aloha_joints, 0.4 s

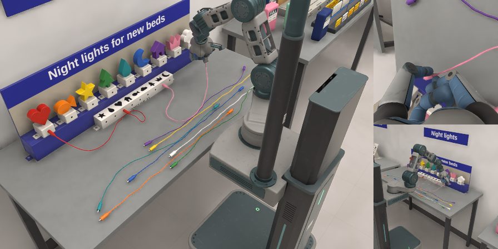R joints 63 -67 20 113 27 30 -81, 555 -263 108, 26 -38 -89, 43 87 -25, 3, tips 0 -21 156, -16 0 128, 0 1 145, 22 0 96. Torso joints 575. Base. Camera -391 924 1056, 49 -56 -67, -75 -66 0
[1.107, -1.161, 0.348, 1.967, 0.473, 0.515, -1.407, 0.02, 0.000, -0.021, 0.156, -0.016, 0.000, 0.128, 0.000, 0.001, 0.145, 0.022, 0.000, 0.096, 0.575, 0.000, 0.000, 0.000]

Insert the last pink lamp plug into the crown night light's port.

[1.154, -1.146, 0.316, 1.949, 0.262, 0.469, -1.620, 0.00, 0.000, -0.007, 0.148, -0.017, 0.000, 0.127, 0.000, -0.012, 0.136, 0.023, 0.000, 0.099, 0.575, 0.000, 0.000, 0.000]
